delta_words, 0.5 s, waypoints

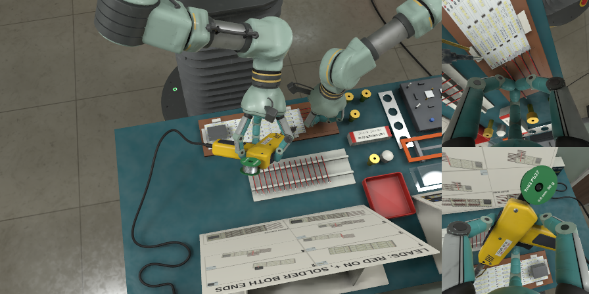R 69 777 312, -7 72 -69, -90 26 36, 63, tips 0 -42 146, 33 19 146, -34 20 146. L 247 926 466, 0 100 0, -20 1 98, 0, tips 0 9 132, 7 -4 132, -6 -4 132. Base. Camera 951, -2 92 38, 100 2 0

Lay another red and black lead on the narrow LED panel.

R up 1 tipaway 0 close 15t501529491i472471483m515489495 L left 1 down 17 away 3 cw 1t500497498i496502497m504503497
